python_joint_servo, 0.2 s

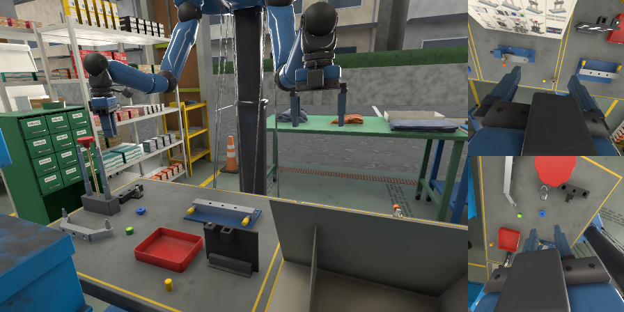R joints 1 32 77 0 -109 55, 614 -223 1052, 0 1 -100, -83 -56 0, 32. L joints 27 31 88 0 -112 -27, 566 458 1111, 12 6 -99, 0 -100 -6, 94. Torso joints 833. Base. Camera 1190 550 1231, -85 -43 -31, -44 90 -4
right.servo_j([0.012, 0.552, 1.350, 0.003, -1.902, 0.967])
right.gripper.move(0.032)
left.servo_j([0.466, 0.547, 1.543, -0.003, -1.957, -0.470])
left.gripper.move(0.094)
torso.move(0.833)
base.move(0.000, 0.000, 0.000)

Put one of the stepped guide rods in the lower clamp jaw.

right.servo_j([0.009, 0.548, 1.359, 0.002, -1.906, 0.971])
left.servo_j([0.471, 0.546, 1.543, 0.000, -1.957, -0.473])
base.move(0.008, -0.022, 0.041)
